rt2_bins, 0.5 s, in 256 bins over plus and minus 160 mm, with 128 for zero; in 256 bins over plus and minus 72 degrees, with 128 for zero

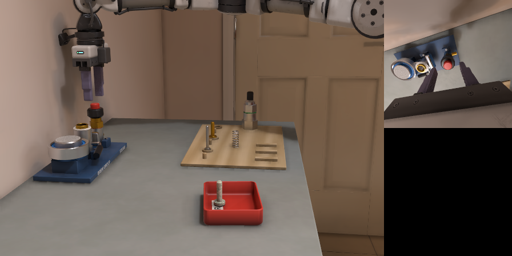R 902 -34 151, 0 1 -100, -6 -100 -1, 54. Base. Camera 474 1038 360, 16 -95 -26, -99 -16 -2

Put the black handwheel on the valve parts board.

0 128 128 116 128 128 128 129 128 128 128
